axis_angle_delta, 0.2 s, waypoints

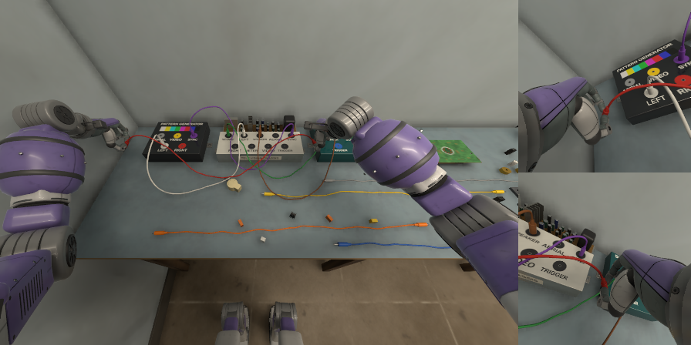R 569 -194 888, 0 3 -100, 98 -18 -1, 1, tips 18 35 106, 18 57 108, 7 45 63, -10 43 56. L 568 459 889, 0 -4 -100, -98 -19 1, 1, tips 17 -35 106, 19 -57 108, 7 -45 62, -11 -43 56. Base. Head 0 55. Camera 150 1 1324, 57 0 -82, 0 -100 0

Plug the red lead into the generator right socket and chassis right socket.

right position: 0.0 0.8 -4.7; rotation: 0.96 -0.29 0.00 4.4; gripper: 0.0; thumb: 0.1 0.7 -0.4; index: 0.2 -0.8 -0.5; middle: 0.0 0.0 0.0; ring: 0.0 0.0 0.0
left position: 0.0 -0.7 -4.7; rotation: -0.93 -0.35 -0.01 3.7; gripper: 0.0; thumb: 0.1 -0.9 -0.5; index: 0.1 0.8 -0.5; middle: 0.0 0.0 0.1; ring: 0.0 0.0 0.0
